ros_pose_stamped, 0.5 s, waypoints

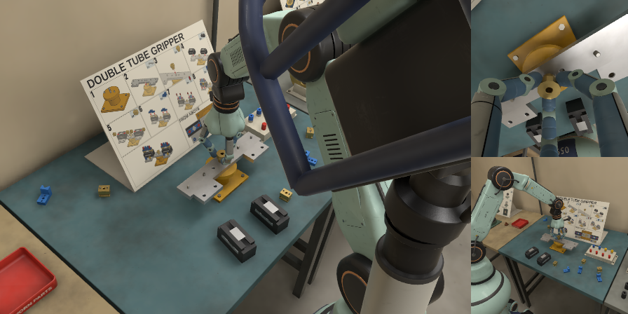R 451 -207 97, -1 0 -100, -90 -44 1, 21, tips 0 -18 146, 16 8 146, -17 9 146. Base. Camera -33 484 889, 39 -61 -69, -79 -60 8
pose: {position: {x: 0.4511, y: -0.2069, z: 0.0968}, orientation: {x: 0.848, y: -0.530, z: -0.002, w: 0.002}}
gripper: {position: 0.0210}
thumb: {thumb_x: 0.0000, thumb_y: -0.0185, thumb_z: 0.1460}
index: {index_x: 0.0157, index_y: 0.0085, index_z: 0.1462}
middle: {middle_x: -0.0170, middle_y: 0.0088, middle_z: 0.1463}
base: {forward: 0.0000, left: 0.0000, turn_left: 0.000}

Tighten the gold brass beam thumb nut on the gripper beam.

pose: {position: {x: 0.4507, y: -0.2068, z: 0.0978}, orientation: {x: 0.613, y: -0.790, z: -0.003, w: 0.002}}
gripper: {position: 0.0062}
thumb: {thumb_x: 0.0000, thumb_y: -0.0072, thumb_z: 0.1407}
index: {index_x: -0.0012, index_y: 0.0021, index_z: 0.1375}
middle: {middle_x: -0.0019, middle_y: -0.0003, middle_z: 0.1381}
base: {forward: -0.0001, left: -0.0001, turn_left: 0.000}
